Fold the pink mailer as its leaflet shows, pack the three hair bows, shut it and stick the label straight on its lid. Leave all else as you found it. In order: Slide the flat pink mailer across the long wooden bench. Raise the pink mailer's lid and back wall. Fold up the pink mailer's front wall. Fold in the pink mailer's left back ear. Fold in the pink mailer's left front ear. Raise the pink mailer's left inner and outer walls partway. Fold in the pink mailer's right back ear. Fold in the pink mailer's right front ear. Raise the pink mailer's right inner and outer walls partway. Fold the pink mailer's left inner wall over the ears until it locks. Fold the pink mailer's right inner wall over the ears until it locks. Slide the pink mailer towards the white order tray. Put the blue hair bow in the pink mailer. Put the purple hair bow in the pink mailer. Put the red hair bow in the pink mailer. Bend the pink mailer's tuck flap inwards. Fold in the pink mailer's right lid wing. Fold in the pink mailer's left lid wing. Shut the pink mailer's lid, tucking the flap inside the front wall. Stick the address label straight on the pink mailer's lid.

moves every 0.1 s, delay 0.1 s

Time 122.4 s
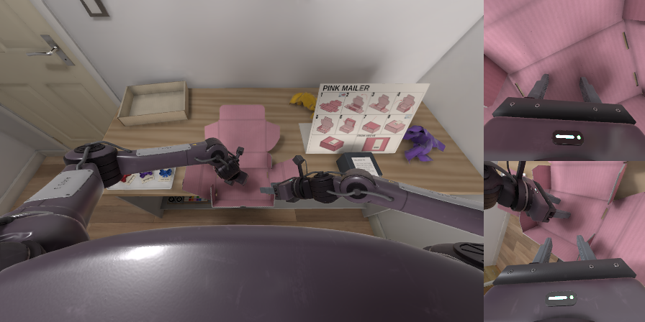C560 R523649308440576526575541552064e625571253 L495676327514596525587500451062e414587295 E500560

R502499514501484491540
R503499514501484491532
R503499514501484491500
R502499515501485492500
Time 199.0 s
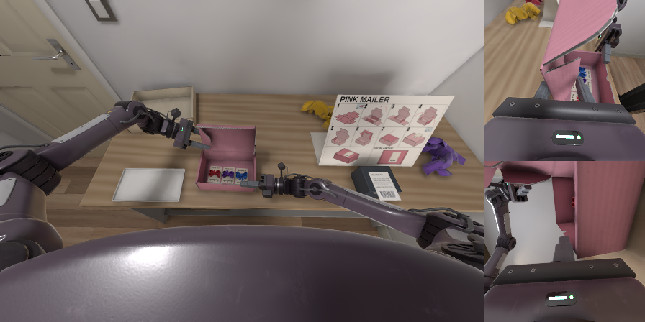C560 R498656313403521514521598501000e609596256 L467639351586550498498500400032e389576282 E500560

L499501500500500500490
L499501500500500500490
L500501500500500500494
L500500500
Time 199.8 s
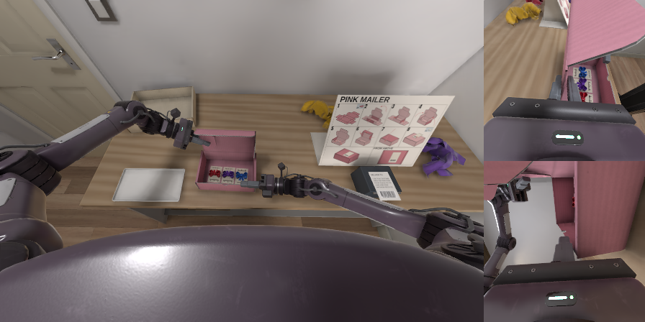C560 R498656312403521514521598501000e609596256 L467639351586550498497501400010e389575283 E500560

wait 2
L500500500500499500540
L500500500500499500540
L500500500500499500540
L500500500500499500540
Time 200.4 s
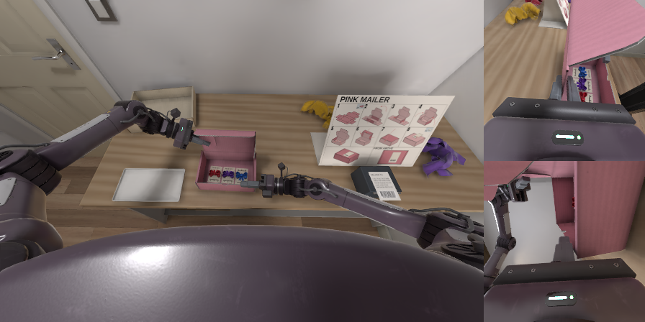C560 R498656312403521514521598501000e609596256 L467639351586550498497501400019e389575283 E500560

L500500500500499500540
L500500500500499500540
L500500500500500500540
L500500500500500500540
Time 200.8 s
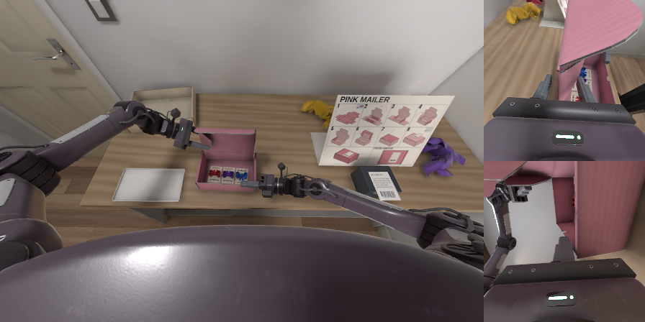C560 R498656313403521514521598501000e609596256 L467639351586550499498501400055e389576282 E500560

L500500500500500500540
L499500500500500500534
L499500500
hold
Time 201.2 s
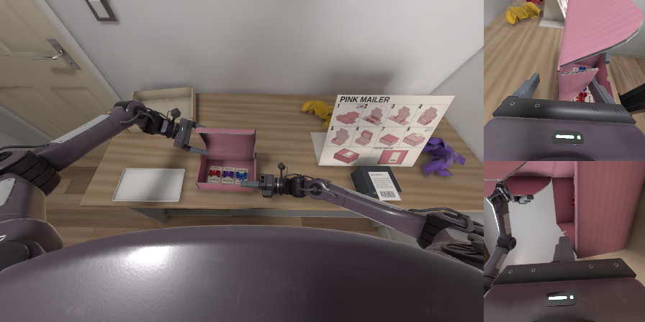C560 R498656313403521514521598501000e609596256 L467639351586551499498501400110e389575282 E500560

L498499496
L494497488
L486493485
L474486488
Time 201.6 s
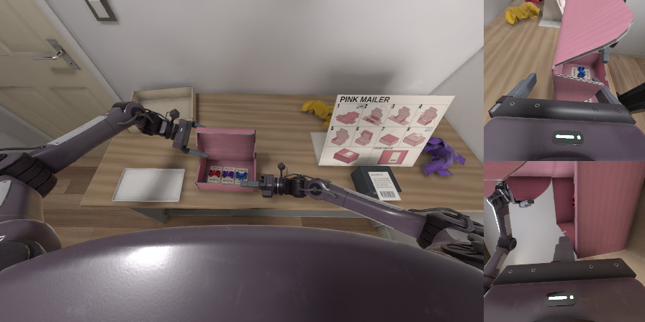C560 R498656312403521514521598501000e609596256 L465638348586551498498501400110e385574278 E500560

L466481496
L465479508500500501500
L473484523500501503500
L489493540500501505500
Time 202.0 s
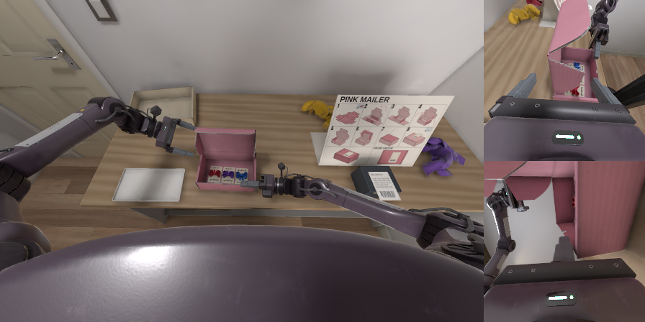C560 R498656313403521514521598502000e609596256 L451630349586552499498501400110e384568279 E500560

L501499549499501507500
L506501548499501508500
L510500544501501508500e554479545
L522501533501501509500e545483531
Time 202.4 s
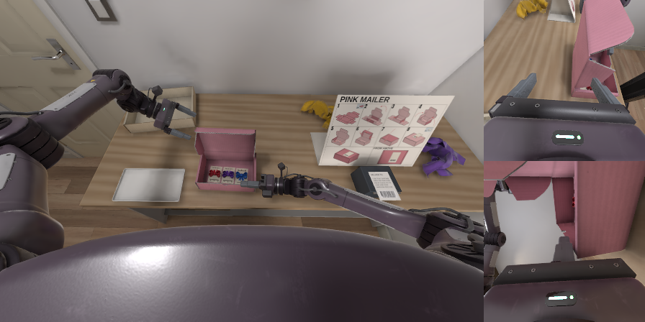C560 R498656312403521514521598501000e609596256 L451630369580560497497500400110e404561300 E500560

L536503520501501509500e534494519
L546506506501501508500
L549507496501500507500
L546505488500500506500
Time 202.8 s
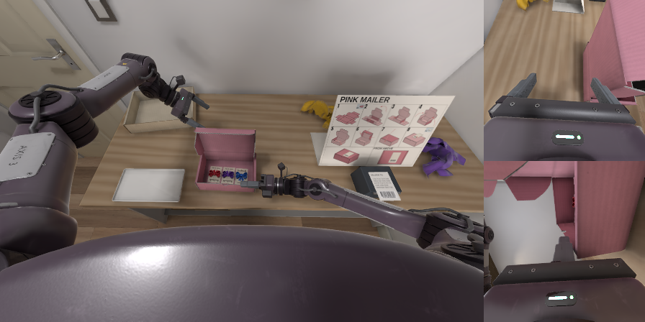C560 R498656312403521514521598501000e609596256 L468631376572569497495500400110e412561304 E500560

L539503483500500504500
L530502477498499502500
L519504472495497501500
L510508473491494501500
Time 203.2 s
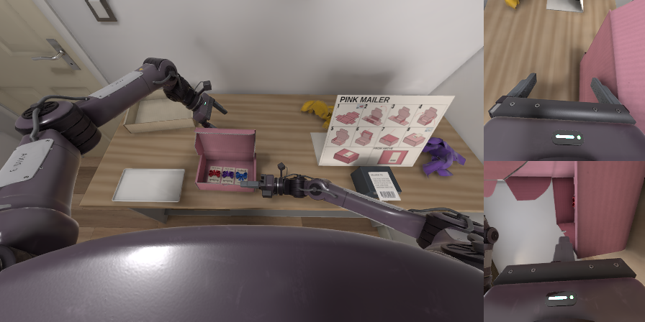C560 R498656312403521514521598501000e609596256 L484633367568573496496498400110e408566301 E500560

L505512475487491501500
L503515478485490501500
L504516480485490501500
L504517481485490501500
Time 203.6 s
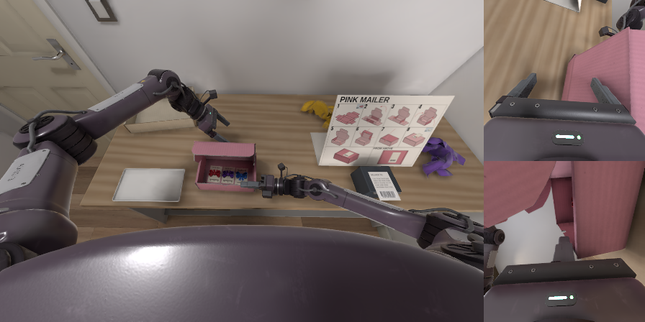C560 R498656312403521514521598501000e609596256 L486638358567574491510479403110e406571299 E500560

L502516482485490501500
L499517482485490502500
L496519482485490502500
L495521483485490502500
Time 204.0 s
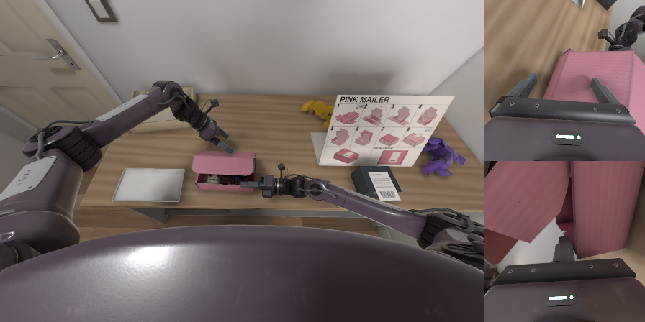C560 R498656312403521514521598501000e609596256 L486645350567573484525458413110e406576297 E500560

L495522485487490502500
L496521487495493502500e493509491
L496519490502496501500e488507488
L497511494503498500500
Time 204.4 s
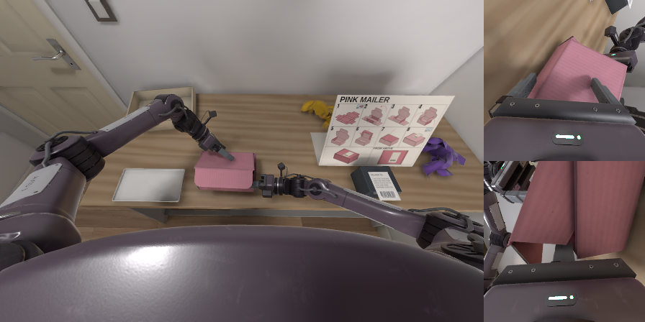C560 R498656312403521514521598501000e609596256 L484654344567572483537448423110e403580292 E500560

L498504498
hold
hold
R502506496
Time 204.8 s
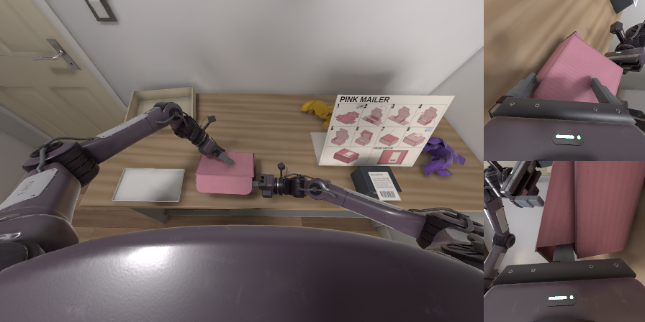C560 R498656312403521514521598501000e609596256 L484656343568572485538449423110e402581292 E500560

R504498496
R515496496498503497500
R528497494498506498500e517482487
R534495487498509499500
